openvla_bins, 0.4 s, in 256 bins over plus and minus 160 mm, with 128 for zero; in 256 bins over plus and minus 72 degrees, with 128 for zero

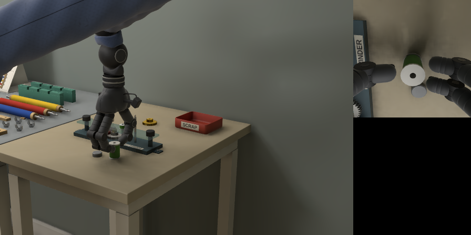R -173 84 1356, -2 96 28, -54 23 -81, 40, tips 0 -32 158, 15 30 160, -15 30 160. Base. Camera 506, 2 -96 -29

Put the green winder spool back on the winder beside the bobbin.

128 130 129 128 128 128 33 128 135 128 128 121 128 128 121 127 128 128 128
